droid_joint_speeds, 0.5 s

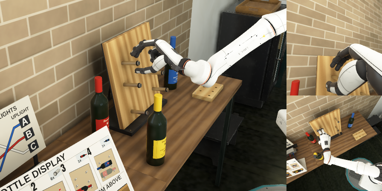R joints -10 26 99 90 -76 2, 829 -81 346, 78 -38 -50, 10 -71 70, 48, tips 21 32 176, 34 101 178, 9 101 178, -14 57 94, -30 56 84. Torso joints 489. Base. Camera 930 1244 897, -8 -88 -47, -100 8 2

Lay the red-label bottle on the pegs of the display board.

[-0.14, 0.42, -0.80, 0.90, -0.12, 0.30, 0.65, 0.000, 0.000, 0.000, 0.000, 0.000, 0.000, 0.000, 0.000, 0.000, 0.000, 0.000, 0.000, 0.000, 0.000, 0.000, 0.000, 0.000, 0.000, 0.000]
